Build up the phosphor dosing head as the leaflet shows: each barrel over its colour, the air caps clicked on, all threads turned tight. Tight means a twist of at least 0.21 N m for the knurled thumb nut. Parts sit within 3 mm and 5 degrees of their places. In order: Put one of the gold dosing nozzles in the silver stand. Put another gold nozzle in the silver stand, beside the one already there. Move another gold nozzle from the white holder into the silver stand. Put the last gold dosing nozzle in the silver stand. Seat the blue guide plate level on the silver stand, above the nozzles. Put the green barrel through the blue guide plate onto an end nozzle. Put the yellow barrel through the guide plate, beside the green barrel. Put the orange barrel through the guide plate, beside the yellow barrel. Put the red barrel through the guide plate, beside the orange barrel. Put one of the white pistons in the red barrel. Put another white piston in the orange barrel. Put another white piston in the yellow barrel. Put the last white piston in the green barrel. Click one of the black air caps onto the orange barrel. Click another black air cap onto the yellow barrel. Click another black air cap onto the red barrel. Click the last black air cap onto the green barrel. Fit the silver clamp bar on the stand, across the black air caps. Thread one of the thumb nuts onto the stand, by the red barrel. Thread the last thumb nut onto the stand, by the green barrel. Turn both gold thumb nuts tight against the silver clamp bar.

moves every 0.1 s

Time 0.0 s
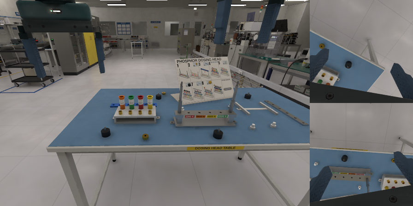C526 R547506340500600500405500469110e587486287 L455522336500600500405500469110e431487267 E481526

hold
E510510
E533533
E558559
E571573
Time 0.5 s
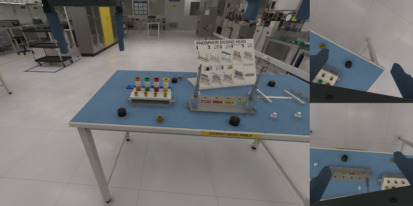C534 R563503333500600500401500484110e594483274 L471520343500600500401500483110e437484278 E490534

E562564
hold
hold
hold
hold
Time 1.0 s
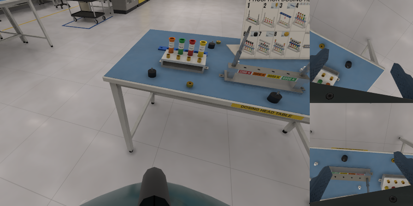C545 R579500322500600500400500501110e600480258 L490517347500600500400500500110e446481289 E500544

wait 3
R500499500 L500499500
R500495500e500495500 L500495500e500495500
R500488500e500488500 L500488500e500488500
R500482500e500482500 L500482500e500481500
R500477500e499478500 L500477500e501479500
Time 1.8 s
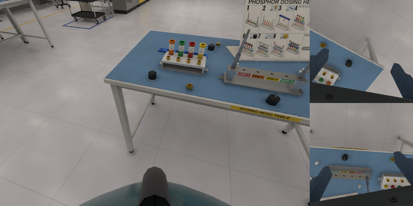C545 R579500322500600500400500501110e600480258 L490516347500600500400500500110e446481289 E500545

R500473500e497476501 L500472500e503479500
R500475500e498478501 L500475500e502479501
R500478500e500479500 L500479500e500479500
R500480500e501479500 L500480500e499479500
R500479500e500479500 L500479500e500479500
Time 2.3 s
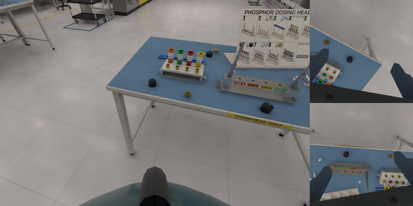C545 R579498322500600500400500501110e599479259 L490515347500600500400500500110e447481289 E500545

R500479500e500479500 L500479500e500479500
R500479500e500479500 L500479500e500479500
R500480500e500479500 L500479500e500479500
R500480500e501480500 L500480500e499479500
R500480500e501479500 L500480500e499479500
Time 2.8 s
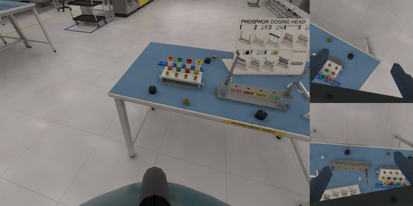C545 R579498322500600500400500501110e599479259 L491515347500600500400500500110e447481289 E500545

R500480500e500479500 L500480500e500479500
R500480500e500479500 L500480500e500479500
R500481500e501480500 L500481500e499479500
R500485500e503481499 L500486500e497479500
R500492500e503488499 L500492500e498486500
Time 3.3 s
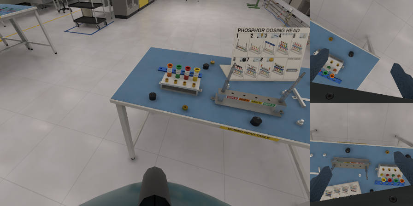C545 R579499322500600500400500501110e600479258 L490515347500600500400500500110e446480289 E500545

hold
hold
hold
hold
hold
hold
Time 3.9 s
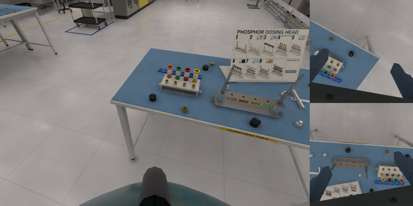C545 R579500322500600500400500501110e600480258 L490517347500600500400500500110e446481289 E500545

R499500501501500501500
R497501502502500503500
R495502503502500505500
R493503505503501507500e503501496
R490504506505501510500e504501493
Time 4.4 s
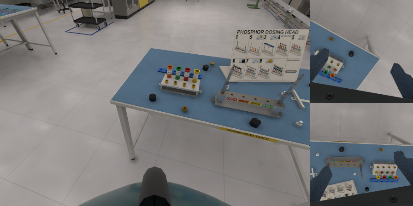C545 R577501323492600504400492502110e601481257 L490517347500600500400500500110e446481289 E500545

R487503507506502512500e507503492
R485502508506502515500e509505493
R482500510507503517500e509505492
R480498510507504520500e510506490
R478495510508505522500e512507489
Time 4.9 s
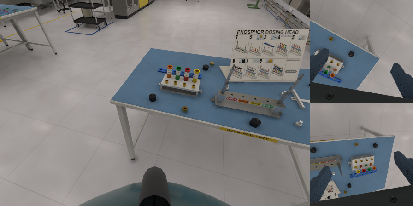C545 R567502328463591518408461504110e606483253 L490517347500600500400500500110e446481289 E500545

R478491511508507525500e513509489 L500500500
R478487512507508528500e513510489
R479482512506510530500e514511489
R482477513505511532500e515512488
R486472513504513535500e515514488
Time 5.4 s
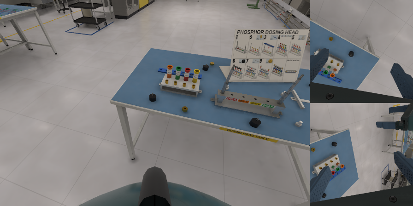C545 R557493335427557537442419510110e613488247 L490517347500600500400500500110e446481289 E500545

R493469515502514537500e515516488
R501468516499516538500e515517489
R509468518496517540500e515518489
R518471519494518541500e515519489
R527476521492519541500e514520490
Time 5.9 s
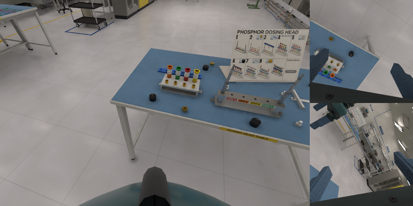C545 R561477344421502561515404522110e620497241 L490517347500600500400500500110e446481289 E500545

R535485522488520542500e514522491
R542496523485520542500e513523492
R545509523482519541500e512522494
R546523522479519540500e512523495
R543538520476519539500
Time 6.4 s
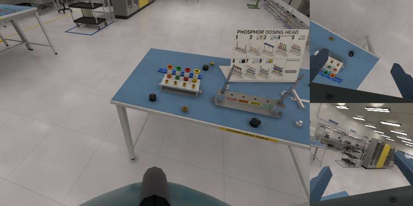C545 R583481356458479588583452527110e627509237 L490517347500600500400500500110e446481289 E500545

R537552516473518537500e510525498
R530564511470516535500e508523499
R521573504468514531500e507521499
R513576497468513526500e506521501
R511572492470513518500e505521504
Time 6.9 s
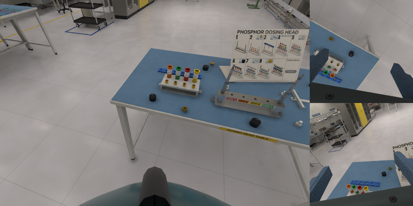C545 R595517358488516598598518509110e631521237 L490516347500600500400500500110e446481289 E500545

R516562490474513509500e505522504
R519553489478511502500e504522505
R518548487479509499500e503522507
R513545486479507497500e503523509
R508541484480505497500e502523511
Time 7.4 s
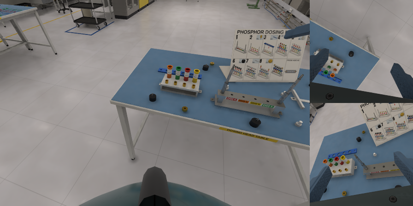C545 R603544351504553584597519484110e634534240 L490517347500600500400500500110e446481289 E500545

R504539483481503497500e501522511
R501534482482501497500e500520511
R498530482483500497500e500518511
R497525483485499497500e500514511
R496521484486499497500e499513511
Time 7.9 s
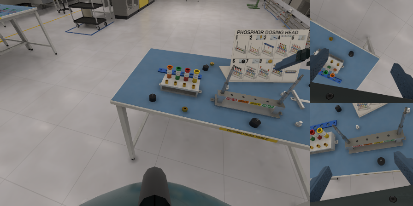C545 R602560342508576565597508479110e634543245 L490517347500600500400500500110e446481289 E500545

R496518485487499497500e499513511
R497515487489498498500e498511509
R497511490491498498500e499509507
R497509492493498498500e499506506
R498506494495499499500e499504504
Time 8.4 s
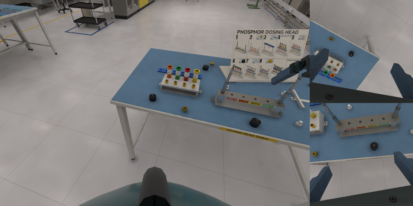C545 R600566337509585551598501482110e633548250 L490516347500600500400500500110e446481289 E500545

R499504495496499499500
hold
hold
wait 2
L502501501500500499500
L506503501500501496500
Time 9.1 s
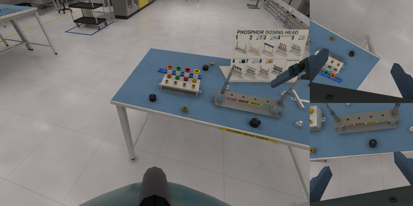C545 R600567336509587549598500482110e633549251 L491517347501600500400501501110e446481289 E500545

L510505502500501494500
L514507502500501491500
L519508501499501489500
L522508501499501486500
L527507501499501483500e491505505
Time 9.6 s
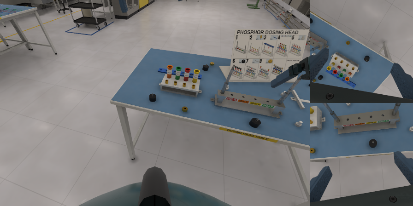C545 R600567336509587549598500482110e633549251 L500521348521598499402521502110e442483292 E500545

L530506500499501481500e489506505
L533503498498500479500e487507506
L535499498497498476500e484508507
L537494497496496474500e483509508
L537489496494495472500e481511508
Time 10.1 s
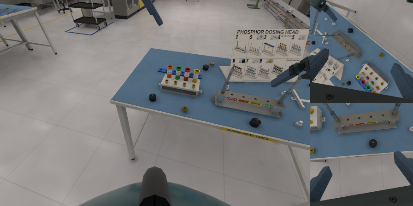C545 R600567336509587549598500482110e633549251 L519520347560580495420559497110e435487295 E500545

L535483496493493471500e480512508
L531477498492491470500e479513507
L526471499490489469500e478514507
L520467502487487468500e477516508
L513464506485486469500e476517507
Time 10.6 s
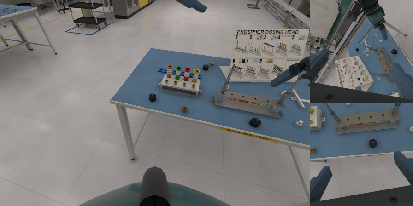C545 R600567336509587549598500482110e633549251 L533506346593536500466589470110e425494299 E500545

L505463510484484470500e476517505
L496464513482482471500e476518504
L488468517480481472500e475520503
L480473520478480474500
L472481522477479476500
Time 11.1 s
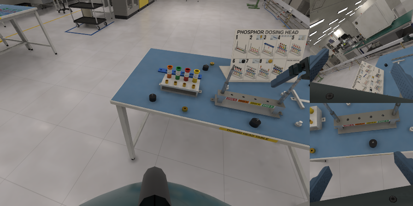C545 R600567336509587549598500482110e633549251 L527490355595492529525574438110e412503301 E500545

L466489523476479479500
L462498523474479481500
L459507520474479483500e478521496
L457517516474480486500e478523496
L455526513474480489500e479521494
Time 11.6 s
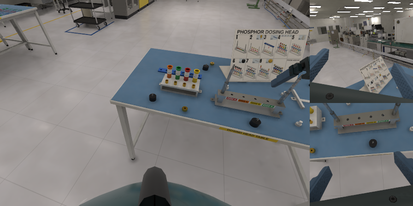C545 R600567336509587549598500482110e633549251 L506493365573489568567527431110e400514299 E500545

L455531507474480492500e480518492
L456536501474481494500e481517491
L457539495475482496500e481516490
L457542490476483498500e484515490
L458543485478484500500e485514489
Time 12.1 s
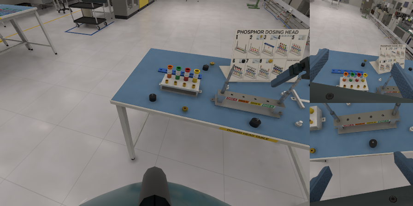C545 R600567336509587549598500482110e633549251 L483513363547520586588493454110e389523294 E500545

L460542481479485502500e486513489
L462540478480485503500e487511489
L464538476482486505500e489510490
L466535475483488506500e490508490
L468531474485489506500e490508490
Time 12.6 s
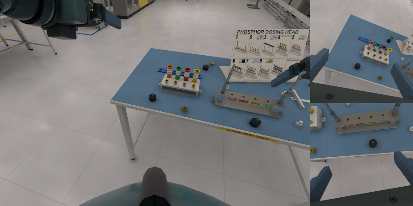C545 R600567336509587549598500482110e633549251 L465532352525549584597489478110e382530288 E500545

L470527475487490506500e492508491
L473523476488491506500e493506492
L477519478490492506500e495504494
L481516481492493505500e496503495
L484513485493495504500e496504495
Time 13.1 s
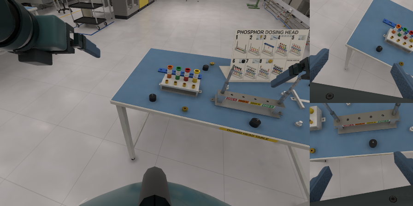C545 R600567336509587549598500482110e633549251 L451544339507566575600496495110e378533283 E500545

L487510488494496503500e497503496
L491506491496497503500e499502499
L495503495
L498502498
hold
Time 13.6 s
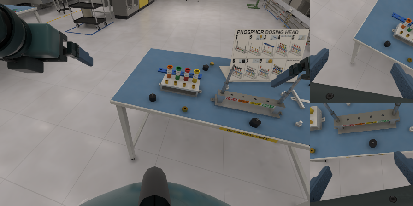C545 R600567336509587549598500482110e633549251 L446547335501571571600500499110e377534282 E500545

hold
L500500500500500500460
L500500501500500500460
L500500501500500500460
L500500500500500500460
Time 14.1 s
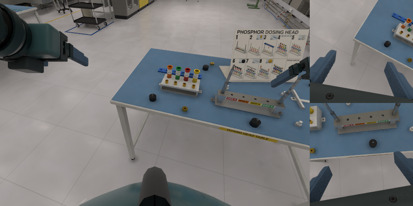C545 R600567336509587549598500482110e633549251 L446547335501571571600500499082e377534282 E500545

L500500500500500500460
L500500500500500500460
L500500500500500500466
hold
hold
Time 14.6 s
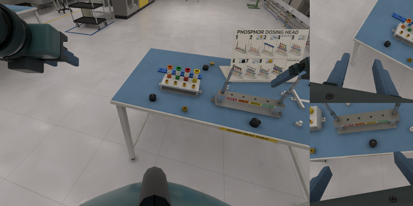C545 R600567336509587549598500482110e633549251 L446547335501571571600500499037e377534282 E500545

hold
hold
hold
B503498498
B508493495
L501500501 B515488492
